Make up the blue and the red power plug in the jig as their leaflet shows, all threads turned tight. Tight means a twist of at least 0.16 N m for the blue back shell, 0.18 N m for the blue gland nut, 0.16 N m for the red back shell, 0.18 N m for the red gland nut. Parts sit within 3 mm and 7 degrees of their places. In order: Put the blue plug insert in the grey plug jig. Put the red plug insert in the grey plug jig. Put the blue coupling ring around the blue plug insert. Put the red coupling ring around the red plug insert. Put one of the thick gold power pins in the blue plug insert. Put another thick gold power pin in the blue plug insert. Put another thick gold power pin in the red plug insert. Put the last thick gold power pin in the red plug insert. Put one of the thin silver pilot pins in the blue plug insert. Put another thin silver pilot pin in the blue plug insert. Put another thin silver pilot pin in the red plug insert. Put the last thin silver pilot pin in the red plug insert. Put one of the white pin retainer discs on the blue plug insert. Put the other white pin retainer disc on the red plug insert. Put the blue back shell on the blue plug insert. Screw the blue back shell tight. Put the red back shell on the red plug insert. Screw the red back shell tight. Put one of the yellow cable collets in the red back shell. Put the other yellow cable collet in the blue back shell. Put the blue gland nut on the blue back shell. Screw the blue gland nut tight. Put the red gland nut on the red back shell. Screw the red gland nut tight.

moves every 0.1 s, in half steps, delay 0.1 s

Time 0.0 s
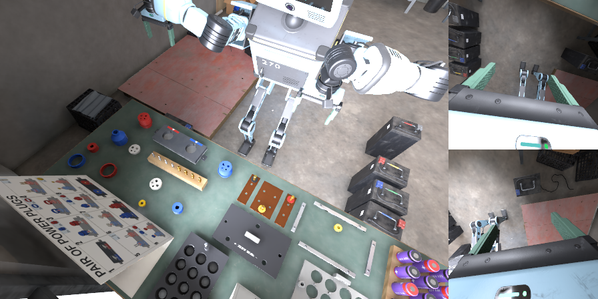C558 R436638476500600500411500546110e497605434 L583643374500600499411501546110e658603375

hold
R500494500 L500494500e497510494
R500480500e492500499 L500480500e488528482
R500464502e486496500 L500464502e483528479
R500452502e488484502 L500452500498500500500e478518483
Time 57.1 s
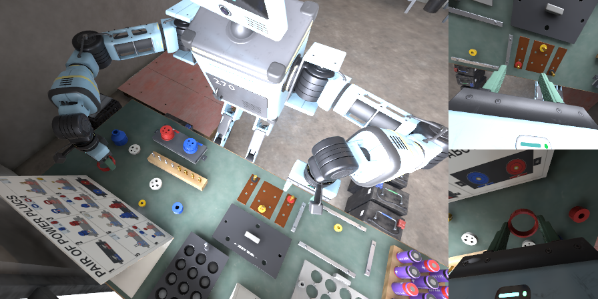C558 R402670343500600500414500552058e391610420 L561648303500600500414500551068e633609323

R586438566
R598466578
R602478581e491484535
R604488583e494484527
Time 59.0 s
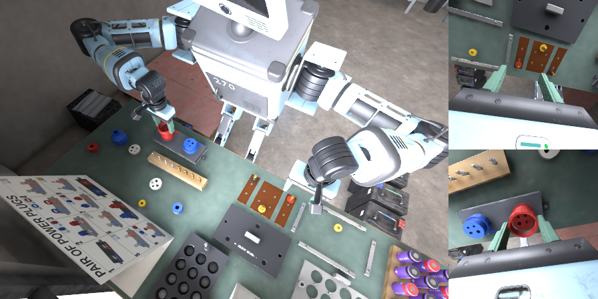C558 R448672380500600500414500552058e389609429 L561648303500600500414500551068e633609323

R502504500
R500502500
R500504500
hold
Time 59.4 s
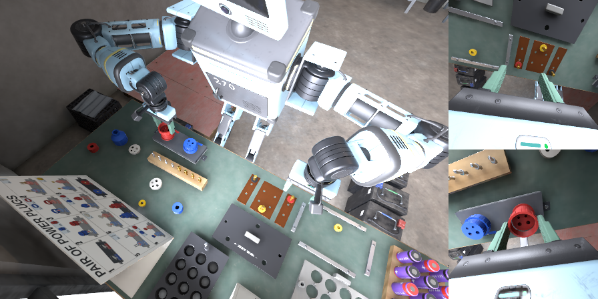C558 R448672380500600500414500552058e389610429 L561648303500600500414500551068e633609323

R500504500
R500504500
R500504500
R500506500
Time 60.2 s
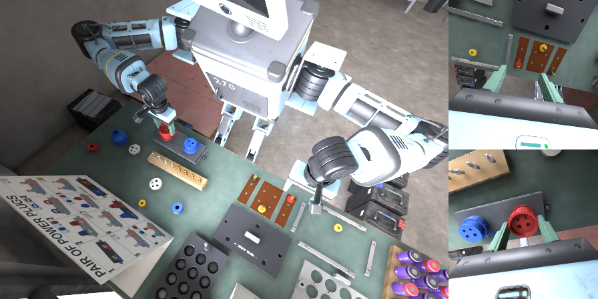C558 R448675380500600500414500552058e389611429 L561648303500600500414500551068e633609323

R500510500
R500510500
R500510500
R500510500
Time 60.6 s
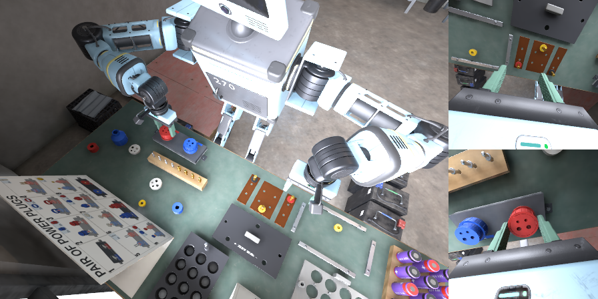C558 R448677380500600500414500552058e389613429 L561648303500600500414500551068e633609323

R500510500
R500512500
R500512500
R500508500
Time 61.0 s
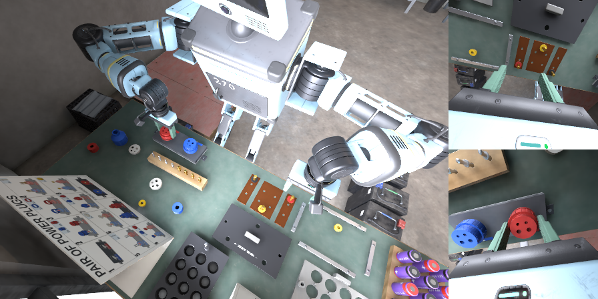C558 R448680380500600500414500552058e389614428 L561648303500600500414500551068e633609323

R500504500
R500504500
hold
hold
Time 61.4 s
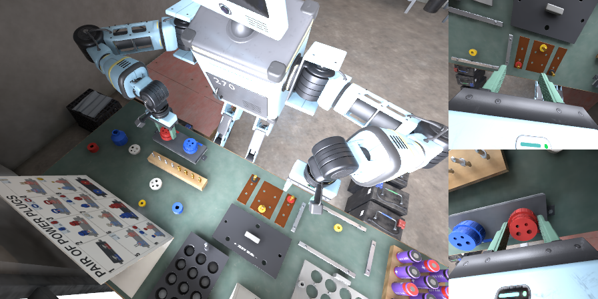C558 R448681380500600500414500552058e389614428 L561648303500600500414500551068e633609323

hold
R498502500500500500511
hold
R500502500
hold
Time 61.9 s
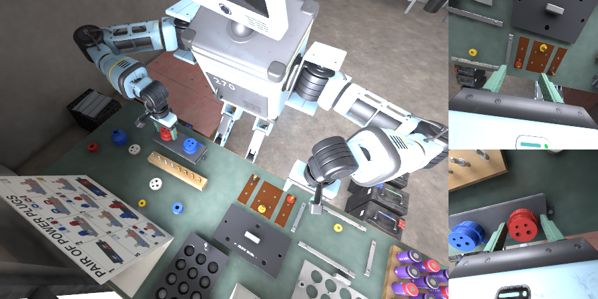C558 R448681380500600500414500552069e389615428 L561648303500600500414500551068e633609323

hold
hold
R500470500
R503440494500498500492
R520426470500492500500e515454462
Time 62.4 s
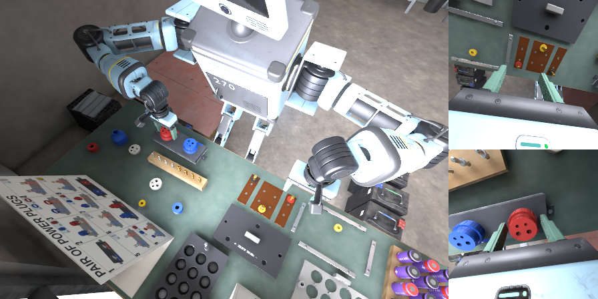C558 R448677380500600500414500551069e389612428 L561648303500600500414500551068e633609323

R542428441502482500486
R558444415500472500500
R568462402500466498490
R572474399500462500500
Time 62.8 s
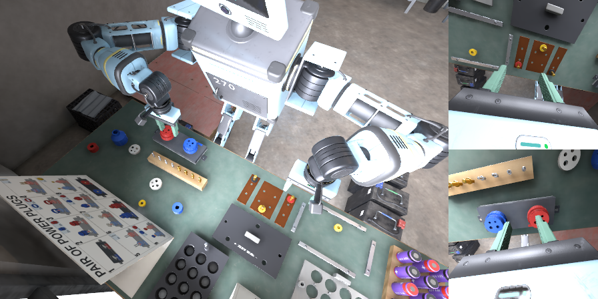C558 R458663366500600500407500537043e397604409 L561648303500600500414500551068e633609323

R573478397500460500489e575486397
R573482397498460500500e579488408
R573488395498460500491e584498415
R573500397498464500500e589506421
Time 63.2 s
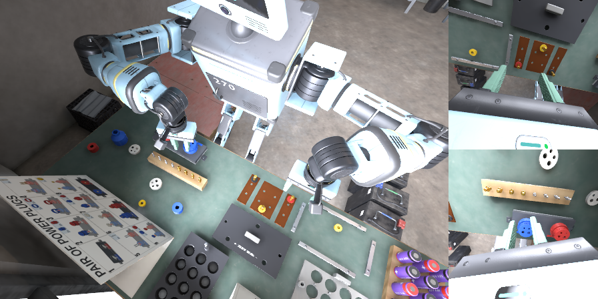C558 R474659343500600501400500508022e415602388 L561648303500600500414500551068e633609323

R568514404498470500497e588510433
R543534435498482500500
R518548468498492500500
R503544490498496500500
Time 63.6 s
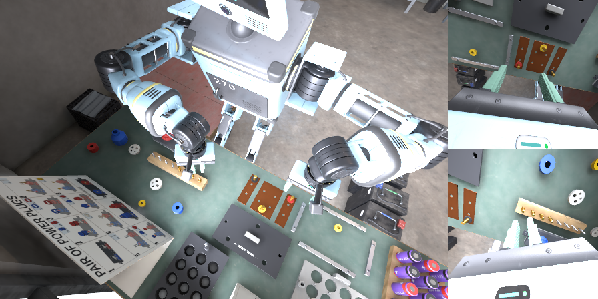C558 R486663327500600501401500490017e428606377 L561648302500600500414500551068e633609323

R498528498
R500514500
hold
hold
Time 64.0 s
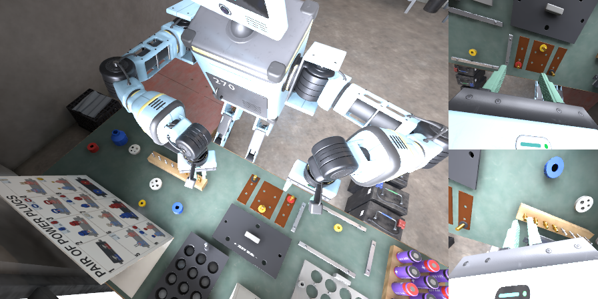C558 R486668326500600500401500489017e428609377 L561648303500600500414500551068e633609323

hold
hold
R496522501
R494542503
R494544501
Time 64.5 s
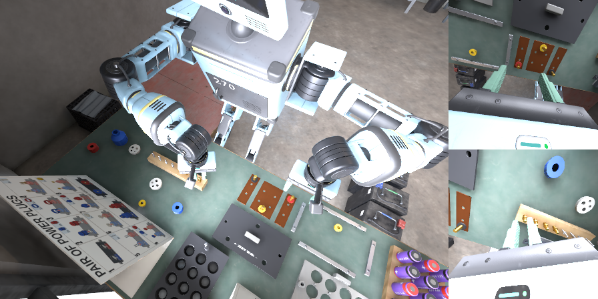C558 R486673326500600500401500489017e428611377 L561648303500600500414500551068e633609323

R496532499
R500520500
hold
hold
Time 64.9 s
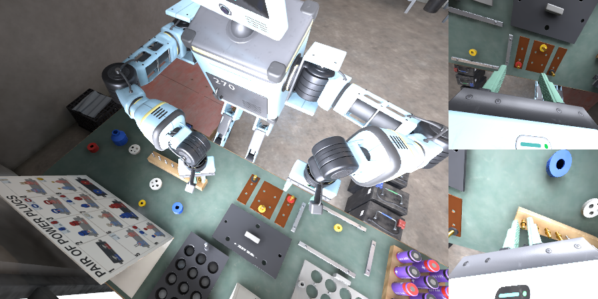C558 R485677326500600500401500489017e428614377 L561648303500600500414500551068e633609323

hold
R500498500500500500483
hold
R500500500
hold
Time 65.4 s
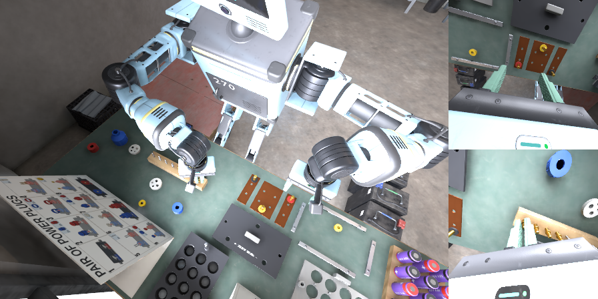C558 R485677326500600500401500489006e428614377 L561648303500600500414500551068e633609323

hold
hold
R500478500
R500456502e498470502
R497440506
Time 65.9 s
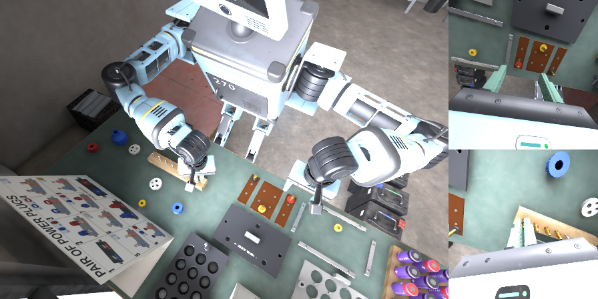C558 R485672326500600500401500489006e427611378 L561648303500600500414500551068e633609323

R494436517
R483434548
R473438581
R466452602e432468557
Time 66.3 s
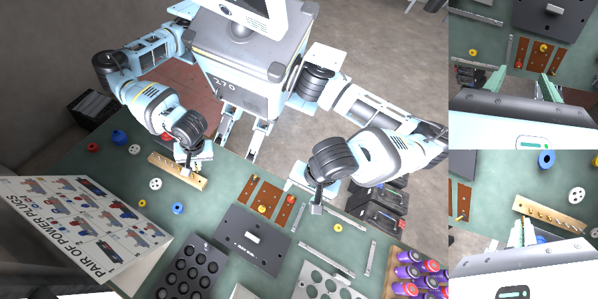C558 R482659336500600500401500489006e420603383 L561648302500600500414500551068e633609323

R463470612e431472565
R462484614
R465496608
R475518577
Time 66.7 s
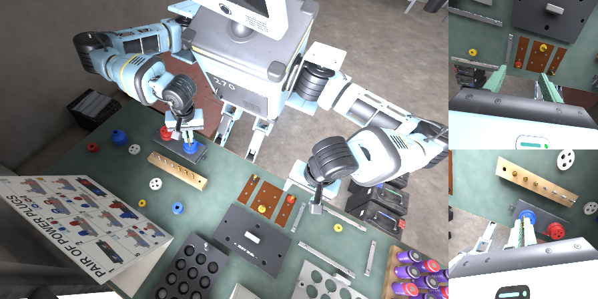C558 R474654360500600499401500489006e406600398 L561648303500600500414500551068e634609323

R488536541
R496538516
R499526504
R500512500
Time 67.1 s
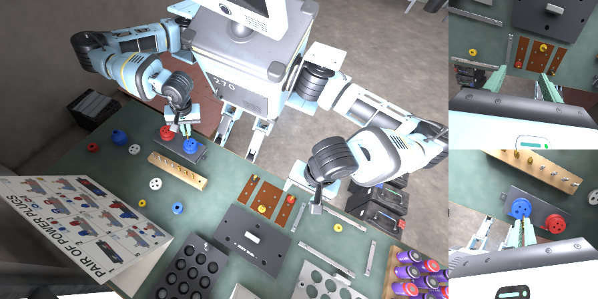C558 R472661365500600500401500489006e403603400 L561648303500600500414500551068e634609323

hold
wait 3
R500502500
R500506500
R500508500
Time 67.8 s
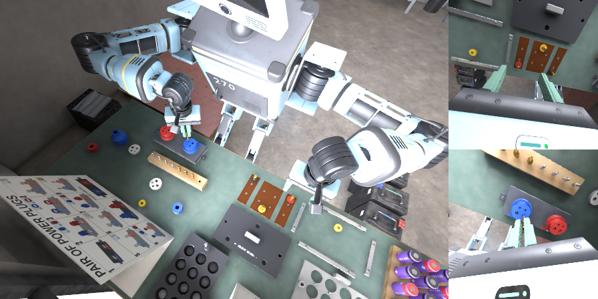C558 R472662365500600500401500489006e403604400 L561648303500600500414500551068e633609323

hold
hold
R502502500
R500504500
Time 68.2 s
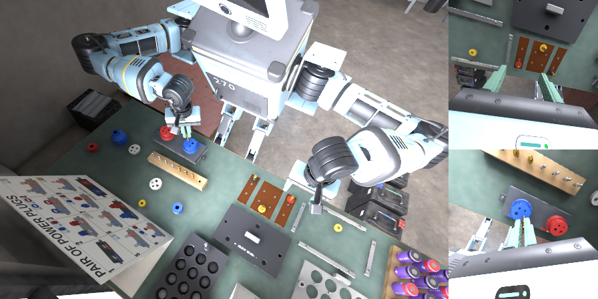C558 R472663365500600500401500489006e403605400 L561648303500600500414500551068e633609323

R500504500
R500504500
R500504500
R500504500
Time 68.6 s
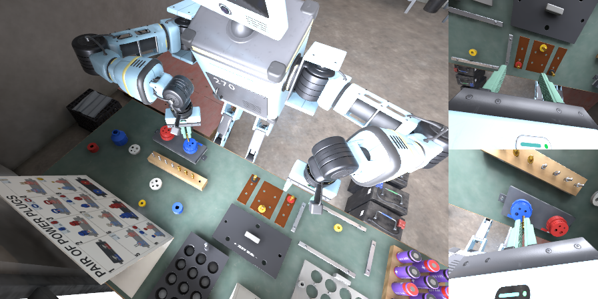C558 R472664365500600500401500489006e403605400 L561648303500600500414500551068e633609323

R500508500
R500510500
R500510500
R500510500
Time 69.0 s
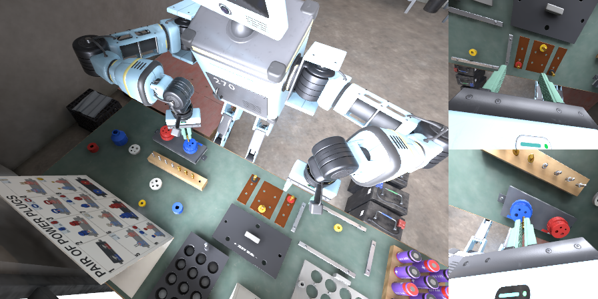C558 R472666365500600500401500489006e403606400 L561648303500600500414500551068e633609323

R500510500
R500510500
R500510500
R500510500
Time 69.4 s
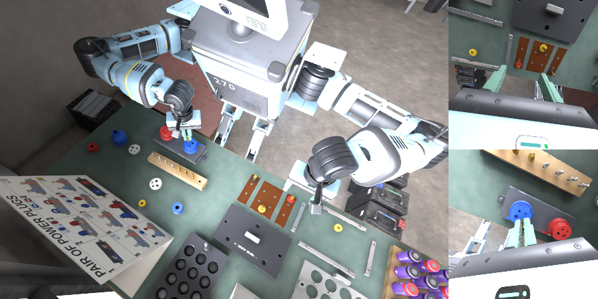C558 R472668365500600500401500489006e403608400 L561648303500600500414500551068e633609323

R500510500
R500510500
R500510500
R500510500
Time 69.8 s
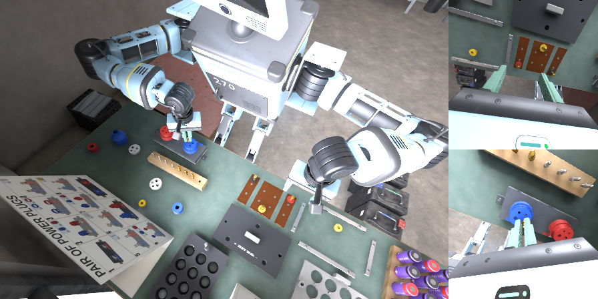C558 R472670365500600500401500489006e403609399 L561648303500600500414500551068e633609323

R500510500
R500510500
hold
R500504500
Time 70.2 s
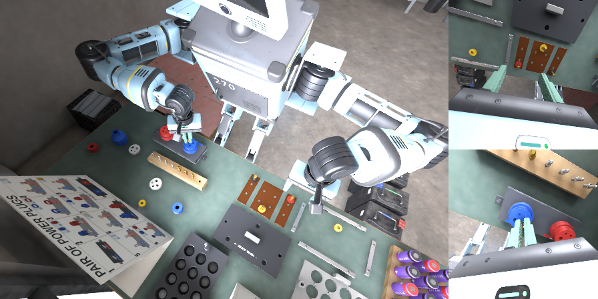C558 R472672365500600500401500489006e403610399 L561648303500600500414500551068e633609323

hold
R500502500
R500500500
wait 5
R500500500500500500510
R500500500500500500507
hold
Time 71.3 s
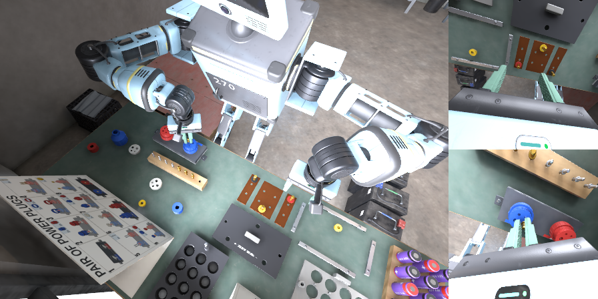C558 R472672365500600500401500489013e403610399 L561648303500600500414500551068e633609323

hold
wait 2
R500476498
R502454488
R508450453
